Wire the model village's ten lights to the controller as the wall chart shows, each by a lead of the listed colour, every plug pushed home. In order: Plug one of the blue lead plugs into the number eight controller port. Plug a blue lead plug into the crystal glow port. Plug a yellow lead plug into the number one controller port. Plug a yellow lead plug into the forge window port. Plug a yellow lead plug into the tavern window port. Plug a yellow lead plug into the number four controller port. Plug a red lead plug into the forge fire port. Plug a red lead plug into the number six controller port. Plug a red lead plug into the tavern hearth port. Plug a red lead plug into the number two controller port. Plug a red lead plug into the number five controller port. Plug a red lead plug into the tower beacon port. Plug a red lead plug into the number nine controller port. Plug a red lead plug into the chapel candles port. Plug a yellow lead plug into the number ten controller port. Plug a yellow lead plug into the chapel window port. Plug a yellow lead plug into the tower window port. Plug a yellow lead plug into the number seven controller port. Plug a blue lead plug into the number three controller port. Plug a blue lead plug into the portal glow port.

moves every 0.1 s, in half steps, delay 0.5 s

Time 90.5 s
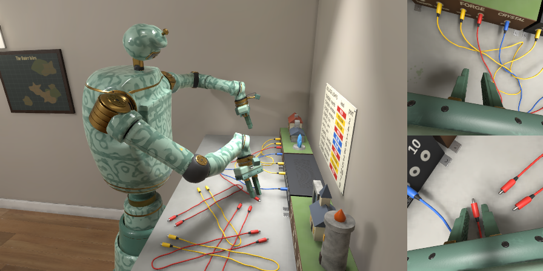C521 R544658480525591466420500441024e488602440 L558622590533594493480500402024e483564639

hold
hold
R499504498
hold
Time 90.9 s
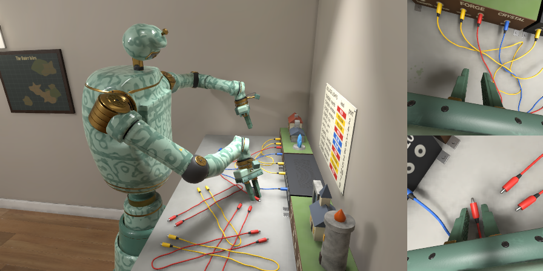C521 R544660480525590466420500440023e487602441 L558622590533594493480500402024e483564639

hold
R500470500
R505438505502494501500
R527428530502470501500
R549440555499446502500
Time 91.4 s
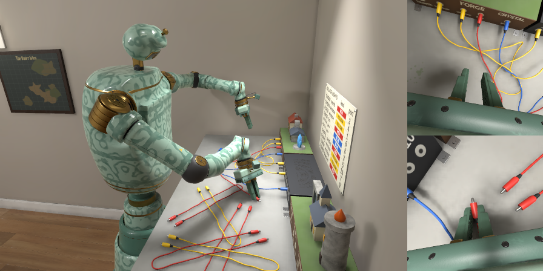C521 R544660480526590466420500440011e487602441 L558622590533594493480500402024e483565639

R565460574498430499500
R570482577501426498500
R572504563501434498500
R568520546502448499500
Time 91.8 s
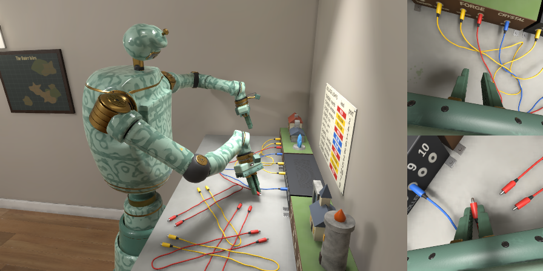C521 R546652481527591468423501437011e488601440 L558622590533594493480500402024e484565639

R556532522502470499500
R539534502
R519522497501498498500
R507508498
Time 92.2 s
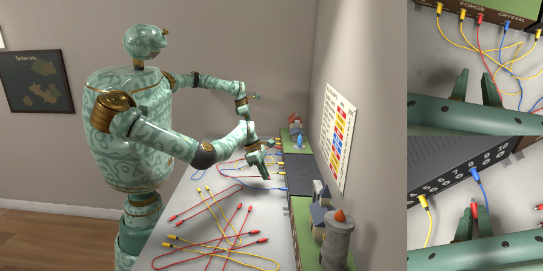C521 R559645496539591483462499407011e493594446 L558622590533594493480500402024e484564639

hold
hold
hold
hold
